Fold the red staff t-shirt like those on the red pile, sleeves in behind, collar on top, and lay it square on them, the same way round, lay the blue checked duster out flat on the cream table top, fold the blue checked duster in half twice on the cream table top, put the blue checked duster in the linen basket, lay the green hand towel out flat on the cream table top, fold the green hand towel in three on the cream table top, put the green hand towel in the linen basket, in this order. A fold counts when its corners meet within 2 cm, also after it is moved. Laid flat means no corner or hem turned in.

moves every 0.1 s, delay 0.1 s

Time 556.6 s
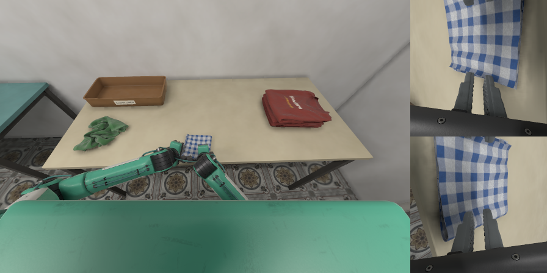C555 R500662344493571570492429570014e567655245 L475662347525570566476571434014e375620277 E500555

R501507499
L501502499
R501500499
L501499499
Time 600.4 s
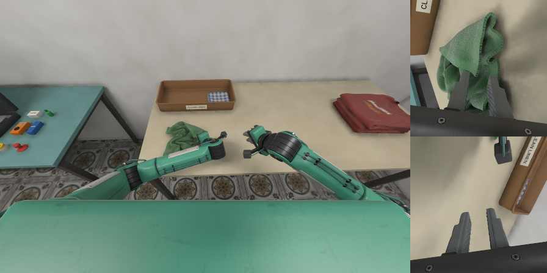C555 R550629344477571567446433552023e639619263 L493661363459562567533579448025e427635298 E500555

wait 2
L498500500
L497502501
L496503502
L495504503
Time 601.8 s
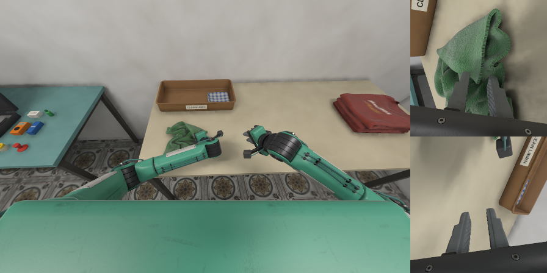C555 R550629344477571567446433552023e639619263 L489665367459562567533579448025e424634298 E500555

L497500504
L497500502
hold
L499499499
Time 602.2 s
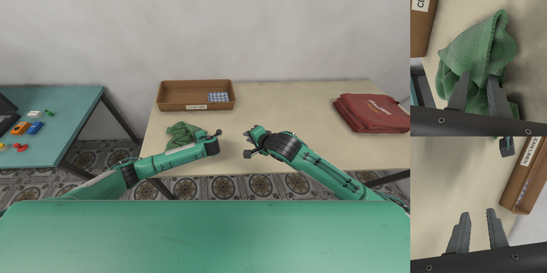C555 R550629344477571567446433552023e639619263 L487665369459562567532579448025e423633299 E500555

hold
hold
L499499500
L499498501
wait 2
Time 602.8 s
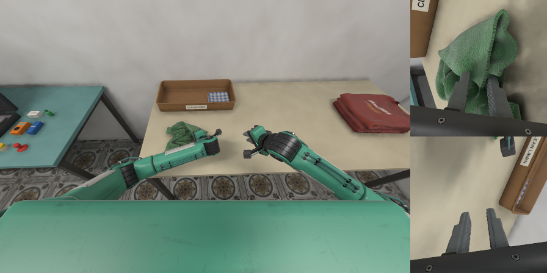C555 R550629344477571567446433552023e639619263 L487665370459562567533579448025e423633300 E500555

hold
L499499499500500500491
hold
L499499499500500500491
hold
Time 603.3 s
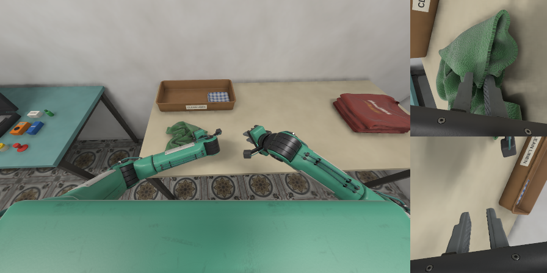C555 R550629344477571567446433552023e639619263 L487665370459562567532579448016e423633300 E500555

L499499499500500500496
hold
L499499499500500500497
hold
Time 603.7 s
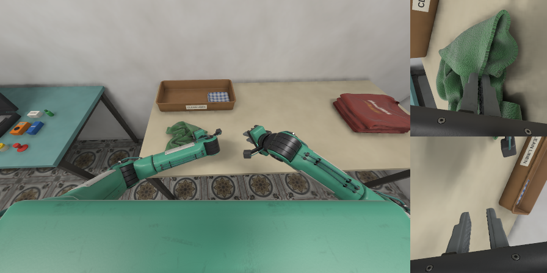C555 R550629344477571567446433552023e639619263 L487665370459562567532579447004e423633300 E500555

hold
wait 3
L499491501499501499500
L498482502497502498500
L497473502496503497500
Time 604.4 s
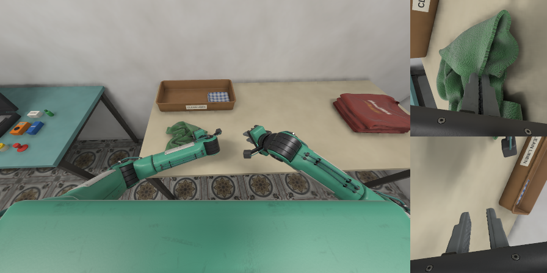C555 R550629344477571567446433552023e639619263 L487663370459562567532578447003e423633300 E500555

L498466503495505497500
L499463503495508498500
L500462503495510498500
L501462503495511498500
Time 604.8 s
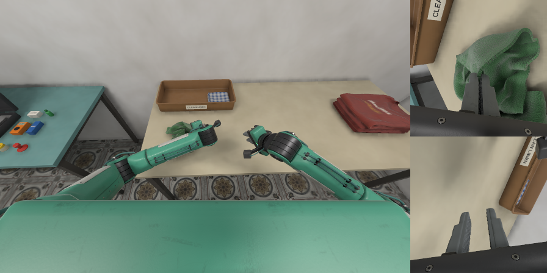C555 R550629344477571567446433552023e639619263 L487650371467568565531573439003e419629304 E500555

L501463502496512498500e488483514
R500499499 L501463501497512499500
R500498500501499502500 L501462501497512499500
R501498501502499504500 L501462501499512499500
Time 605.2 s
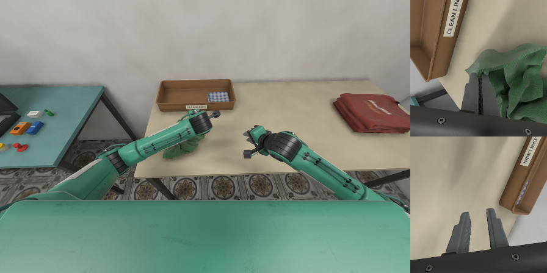C555 R550628344477571567446433552023e639619263 L488634372480573566521569430003e414622309 E500555

R502499502503498504500 L502462500501512500500
R502498503503498505500 L502461499501512500500
R502498503503498505500 L502461499501512500500
R502498503503498505500 L501461500501512500500
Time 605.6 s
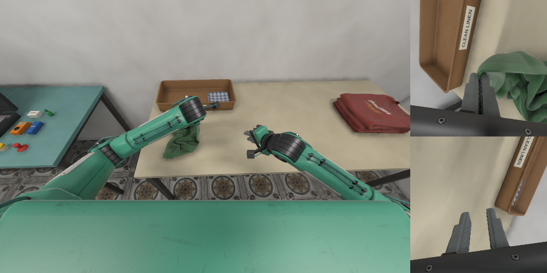C555 R551628345471567569449428548023e642616259 L489618373493573568508568427003e411615314 E500555

R502498503503497505500 L501461500502512500500
R502498503503498505500 L502461499502512500500
R501498502503498506500 L502461499502512500500
R500498502503497506500 L502461498502511499500
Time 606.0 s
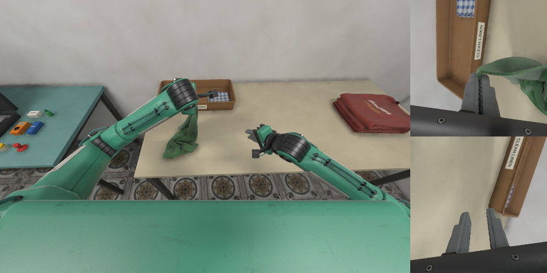C555 R552628347464561570454423543023e646613255 L490601373505572570495570429003e408608318 E500555

R499498502503496506500 L501461498503511499500
R497498502503496507500 L501461498504510499500
R495498502503496507500 L501461497504510498500
R495498501503495508500 L502461497504510498500
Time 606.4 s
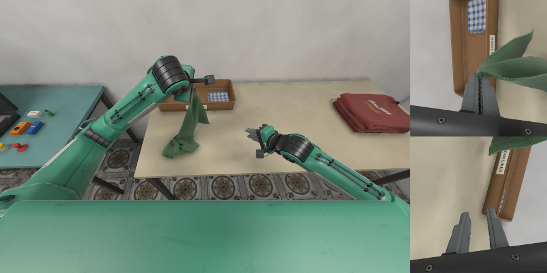C555 R552627348456555571459417538023e649610251 L490587373516569571485572432003e406600322 E500555

R494498501504495508500 L502460497505510498500
R494498501504495508500 L501460497505510498500
R494498501503495508500 L501461496505509498500
R495498501503495507500 L501463496505509499500
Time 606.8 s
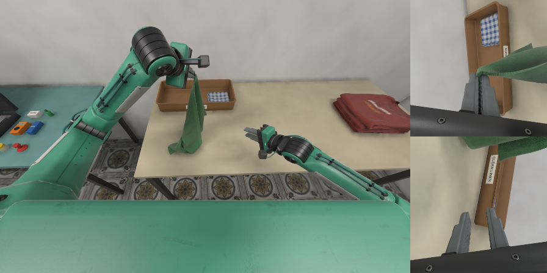C555 R550627349443544570467411531023e650608249 L492568372530563572477577441003e404592325 E500555

R496498501503495506500 L502466497504508499500
R496498500502496505500 L501472498503507498500
R497498500502498504500 L500480497503505498500
L499489498
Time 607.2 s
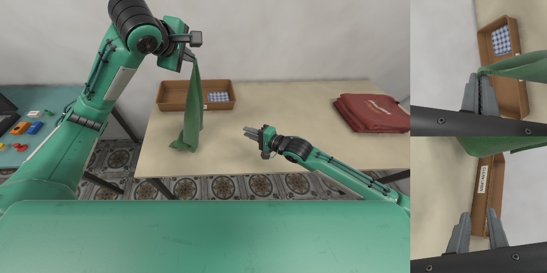C555 R548626350435536567474407525023e652604250 L493554371539559571472581448003e404585328 E500555

L499496498501501500500
hold
hold
hold
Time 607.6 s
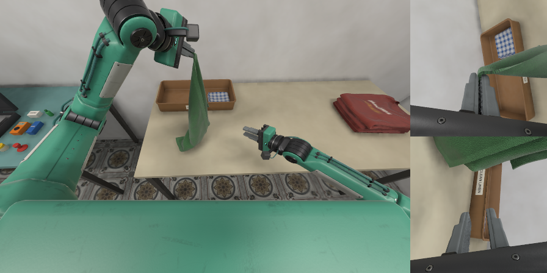C555 R548626350434534567476406524023e652604250 L493551370541557571471582451003e404584328 E500555

L499499499
R498499499
hold
hold
